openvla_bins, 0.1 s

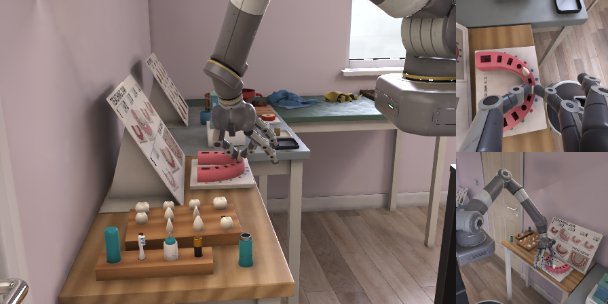R 31 -1 1276, 13 69 71, 99 -4 -15, 5, tips 0 -16 176, 30 96 176, 0 13 178, -30 95 176. Base. Camera 435, -2 -96 -28

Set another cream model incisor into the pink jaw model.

128 129 128 128 128 128 0 128 128 128 128 128 128 128 128 128 128 128 128 128 128 128
